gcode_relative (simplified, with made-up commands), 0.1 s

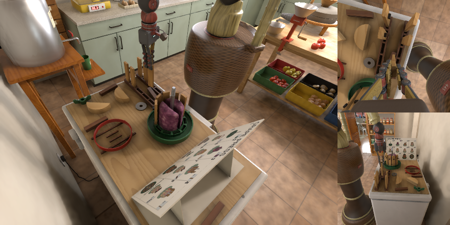R 447 -4 192, -1 -1 -100, -87 -49 1, 11. Base. Camera 746 709 674, -35 -58 -73, -88 46 6

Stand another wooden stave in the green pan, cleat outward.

G91 G1 X13.1 Y22.3 Z6.2 A-0.2 B-0.1 C11.0 S0.2
